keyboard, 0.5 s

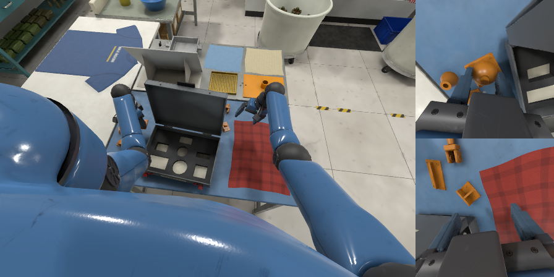R 197 751 514, -33 94 8, 92 34 -21, 94. L -358 785 510, 1 100 1, 73 0 -69, 45. Base. Camera 888, 0 89 46, 100 0 0

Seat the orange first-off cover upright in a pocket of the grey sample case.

L> d93 r2 s74 i1 e2 l2 x7
